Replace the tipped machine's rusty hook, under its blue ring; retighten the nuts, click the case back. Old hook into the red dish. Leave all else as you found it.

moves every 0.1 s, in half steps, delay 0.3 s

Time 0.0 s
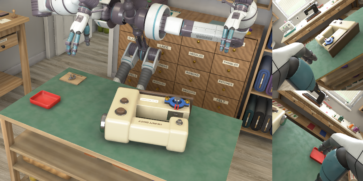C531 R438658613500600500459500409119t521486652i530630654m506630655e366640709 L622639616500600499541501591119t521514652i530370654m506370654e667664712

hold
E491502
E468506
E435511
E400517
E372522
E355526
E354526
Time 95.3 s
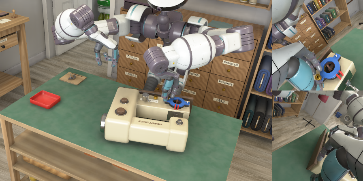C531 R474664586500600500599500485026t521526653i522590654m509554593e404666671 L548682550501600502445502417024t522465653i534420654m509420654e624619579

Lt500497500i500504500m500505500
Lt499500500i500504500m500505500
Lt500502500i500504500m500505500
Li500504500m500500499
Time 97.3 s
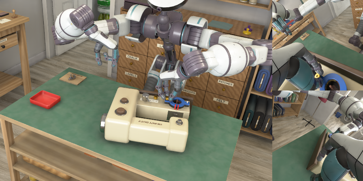C531 R474664586500600500599500485026t521526653i522590654m509554593e404666671 L547683551500600502581501442007t522458652i534433655m509429654e659635586

L503500496497420504500
L503500496496426502500
L503500496498426501500e526502520
L503500496498426501500e515516508
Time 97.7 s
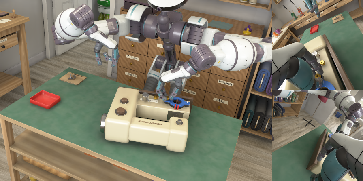C531 R474664586500600500599500485026t521526653i522590654m509554593e404666671 L547683551499600501600501504007t522458652i534432655m509429654e674635596

L503502496497426499500e504528496
L503500496497422499500e492534484
L503500496497416499500e477538471
L503500496497410499500e460534460
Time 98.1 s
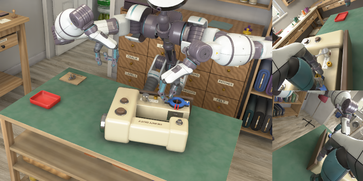C531 R474664586500600500599500485026t521526653i522590654m509554593e404666671 L547683551498600500585502552007t522458652i534432655m509429654e679635600

L503502496498402496500
L503502496498396496500
L502500499498392496500
L502500499498390496500e392464447
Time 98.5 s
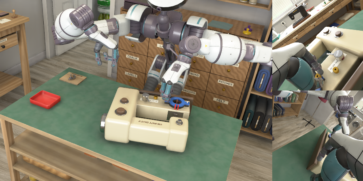C531 R474664586500600500599500485026t521526653i522590654m509554593e404666671 L547683551498600499542502591007t523459652i534432655m509430654e675641595

L502500499500388496500e382438457
L502500499500388496500t498488497e381412473
L502500499500388496500e385396489
L502500499500388496500e390398499
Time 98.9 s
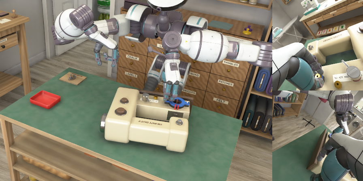C531 R474664586500600500599500485026t521526653i522590654m509554593e404666671 L547683550499600498469501595007t523459653i534433655m509431654e657637585

L503500501500388496500e396406508
L503500501501390497500e409426510
L502500499501412497500e435452508
L500500500501440497500t499486496i499506498m500504498e454462510
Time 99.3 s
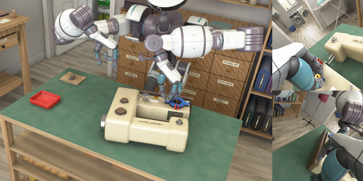C531 R474664586500600500599500485026t521526653i522590654m509554593e404666671 L547683550500600499411501546007t522460653i533434654m509431654e636619582

L501500502502460499500e456440524
L503500501500478500500e468446525
hold
hold
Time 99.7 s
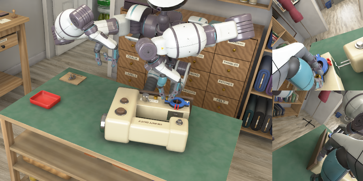C531 R474664586500600500599500485026t521526653i522590654m509554593e404666671 L547683550502600500400502492008t521460653i534434654m509430654e622607584

hold
L501500502t500491497i499503498m500504498
L501498502t500498500i500501500m500501500
Lt500501500i500499500m500499500
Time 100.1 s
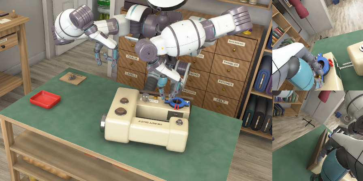C531 R474664586500600500599500485026t521526653i522590654m509554593e404666671 L547683550502600500401502485007t520460653i534435654m509430654e618600587

Li500499500
Li500499500m500499500
L500498500500504500500t500500499i500498500m500498500
L500498500502522499500t500503500i500496500m500496500
L500498500500546500500t500507500i500488500m500492500
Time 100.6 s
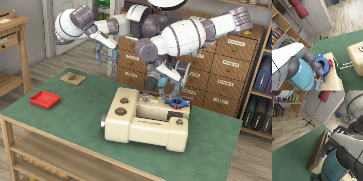C531 R474664586500600500599500485026t521526653i522590654m509554593e404666671 L548682550502600500401502485011t520463653i534433654m509429654e618600587

L501498502500576500500t501507500i500487500m500492500e539492511
L501498502500598500500t501503500e567516504
L499498503501610502500t501499500e596550494
L500502500499612503500t500497500e615570493
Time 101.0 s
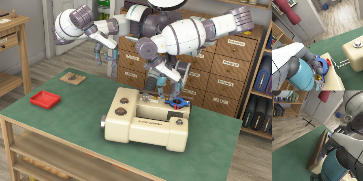C531 R474664586500600500599500485026t521526653i522590654m509554593e404666671 L548682550502600500400502506023t520467653i534425654m509423654e620600588

L502502499499614503500t500497500e624586498
L501502502499614503500e631606503
L503500501499612503500e634614513
L504500498500612504500
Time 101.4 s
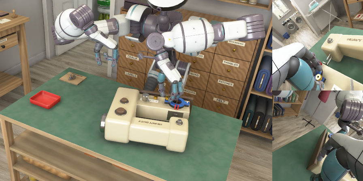C531 R474664586500600500599500485026t521526653i522590654m509554593e404666671 L547682550502600499431502572028t521467653i534419654m509419654e636607587

L504498498500608504500
L503500501500604504500
L501500502500598504500e582548544
L502500499500592504500
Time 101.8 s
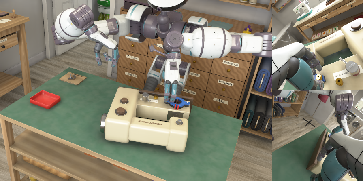C531 R474664586500600500599500485026t521526653i522590654m509554593e404666671 L547682550502600498501502600027t521466653i534418654m509419654e660627589

L501498497502588504500
L501500497503584505500
L499500498503582505500e514526506
L501500497502582504500
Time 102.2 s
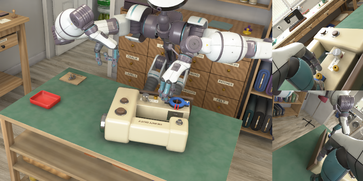C531 R474664586500600500599500485026t521526653i522590654m509554593e404666671 L548682551501600498563502578027t521466653i534418654m509419654e676636597

L499498498502582504500
L499500498504582503500e475514477
L499502498503586501500
L499500498503594501500
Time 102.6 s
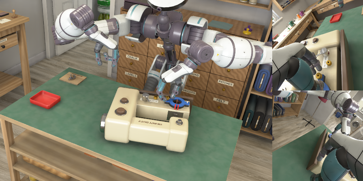C531 R474664586500600500599500485026t521526653i522590654m509554593e404666671 L548682550499600498595502532027t521466653i534418654m509419654e679642598

L497500499503600501500e426514447
L497500499504606498500
L497500499502610499500e398500440
L496500500502614499500
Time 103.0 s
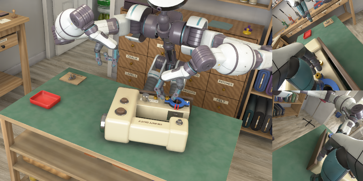C531 R474664586500600500599500485026t521526653i522590654m509554593e404666671 L548682550498600500596502471027t521466653i534418654m509419654e672645592

L497498499501614497500e385482450
L497500499502614495500
Re500498500 L496496500502604495500e399482468
Re498502501 L496502502503586496500e421468481
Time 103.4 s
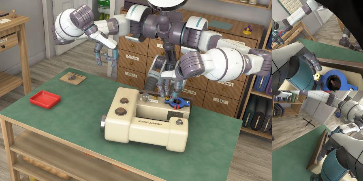C531 R474664586500600500599500485026t521526653i522590654m509554593e404666671 L548682550497600501550502413027t521466653i534418654m509419654e654646582

L497498499501570497500e441422498
L500498500498564496500e448388513
L501496502498558496500e452386520
L499498503499552498500e457404522
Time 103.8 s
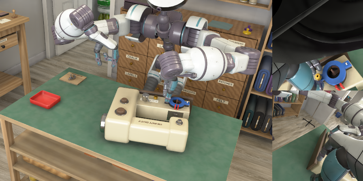C531 R474664586500600500599500485026t521526653i522590654m509554593e404666671 L547682550499600503486503401027t521466653i534418654m509419654e635643575

L500500500499538498500e470438515
L499500498499522498500
hold
hold
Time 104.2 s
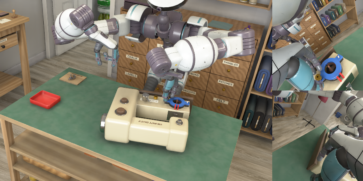C531 R474664586500600500599500485026t521526653i522590654m509554593e404666671 L547682551500600502449502414027t521466653i534418654m509419654e626623578

hold
hold
hold
L500502500m500501500
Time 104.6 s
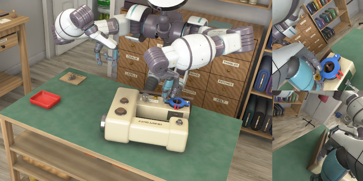C531 R474664586500600500599500485026t521526653i522590654m509554593e404666671 L548682550501600502444503417027t521466653i534418654m509419654e624619579

Lt500496500i500503500m500504500
Li500504500m500505500
Lt500496500m500505500
Lt500496500i500504500m500505500
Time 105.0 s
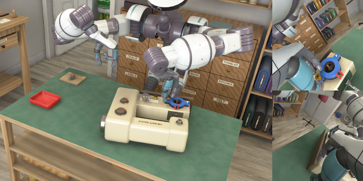C531 R474664586500600500599500485026t521526653i522590654m509554593e404665671 L547682550502600502444502417026t521466653i534419654m509419654e624619579

Lt500496500i500504500m500505500
Lt500499500i500504500m500505500
Lt500501500i500504500m500505500
Li500504500m500500499
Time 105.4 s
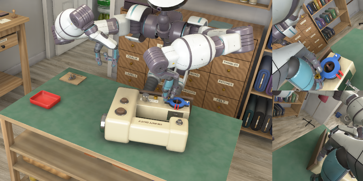C531 R474664586500600500599500485026t521526653i522590654m509554593e404665671 L547682550501600502444502417016t522461653i534423654m509426654e624619579

L500502500i500504500m500499499
L500502500i500504500
L500502500500496500500i500504500
L500500500500478500500i500505500e509494504
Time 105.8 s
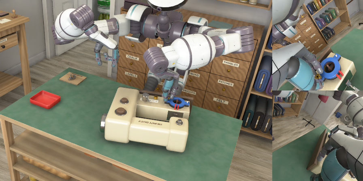C531 R474664586500600500599500485026t521526653i522590654m509554593e404665671 L548682550501600502444502417013t522462653i534428654m509428655e624619579

L500500500500454500500t500498500i500501500
L500500500498424501500t500493499i499502499m499502500
L502502499498400501500t500491498i499502498m499504499e574536505
L502500499501388502500i499503499e601558509
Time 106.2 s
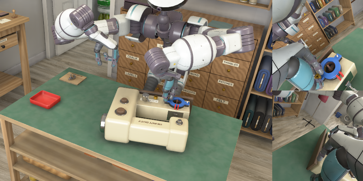C531 R474664586500600500599500485026t521526653i522590654m509554593e404665671 L547683550502600502453502412012t522462653i534432655m509427654e624619579

L502500499502386504500t501492498i498505498m500504498e611576511
L502500499500386504500t501491498m500505498e623572526
L500500500499386503500t501490497i498507497m500506497e621566535
L500500500499386503500t502489496m500507497
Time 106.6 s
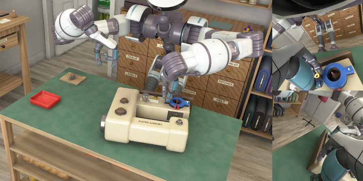C531 R474664586500600500599500485026t521526653i522590654m509554593e404666671 L548683550501600502518501402009t521458653i534432655m509427654e637625580

L501500497499386503500t504488496i498508497
L501500497498394505500e595498560
L501500497498402505500t503488497m499507497
L501500497497412504500
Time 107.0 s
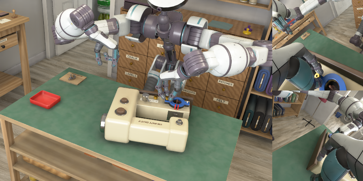C531 R474664586500600500599500485026t521526653i522590654m509554593e404666671 L548683551501600501583500443007t520457652i534432654m509428654e659636586

L501500497496418502500e545482540
L501500497496424502500
L501500497496426502500e525492523
L503500496498428501500e513514507
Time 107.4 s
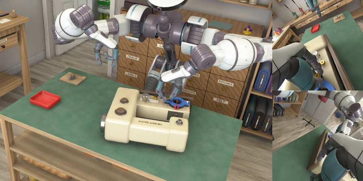C531 R474664586500600500599500485026t521526653i522590654m509554593e404666672 L547683551499600501600501506007t521457653i534431654m508428654e674635596

L503500496497428499500e504530494
L500500496497424499500e491532482
L502500495497416499500t501487496i498510497m500507497e476520474
L503500496497410499500
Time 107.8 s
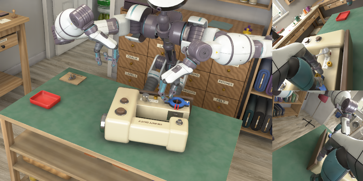C531 R474664586500600500599500485026t521526653i522590654m509554593e404666671 L547683551498600500584501554007t522457653i534431654m508429654e679634600

L501500497496404497500t500486496i498509498m500506498
L501500497498398496500e417456455
L501500497498390496500e399446450
L503502496500388496500
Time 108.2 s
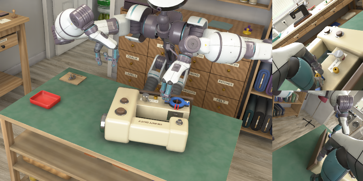C531 R474664586500600500599500485026t521526653i522590654m509554593e404666671 L547683551498600499540502591007t523457653i535432655m508429654e675637596

L503500496500402496500e392458458
L502502499500424496500
L504500500500452496500
hold
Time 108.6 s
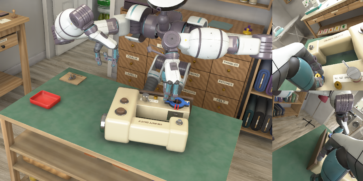C531 R474664586500600500599500485026t521526653i522590654m509554593e404665671 L547682550499600499467501595007t522458653i534433655m508430654e657629587

hold
L504498500
L504496500t502486496i498506497m500504498
L504494500t502487496i498505497
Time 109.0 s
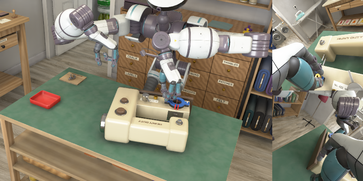C531 R474664586500600500599500485026t521526653i522590654m509554593e404665671 L547682550500600498442502581007t522459653i534433655m508430654e645625583

L504492500m500503498
Lt501488496
Li499505498
L502498499
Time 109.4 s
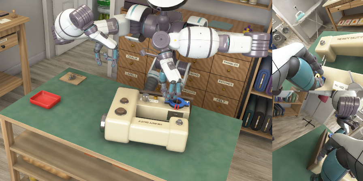C531 R474664586500600500599500485026t521526653i522590654m509554593e404665671 L547682550501600498442502581007t523459653i534432655m509430654e645625583

Lt500489497
hold
L502492499500502500500
L502480499500504500500
